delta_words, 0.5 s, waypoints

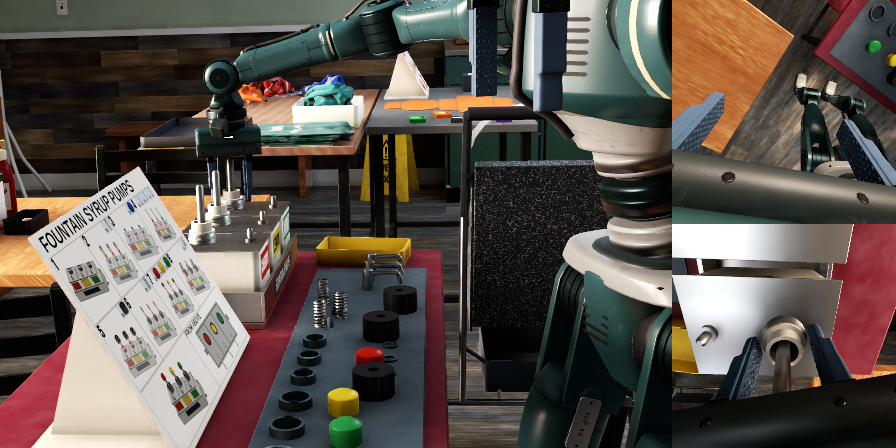R -196 362 1792, 0 100 0, -99 0 -17, 46. L 141 89 843, 0 100 0, -26 0 96, 110. Base. Camera 499, -1 23 97, 100 3 0

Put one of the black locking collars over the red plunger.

R up 14 tipaway 0 open 2 L right 0 B500500500
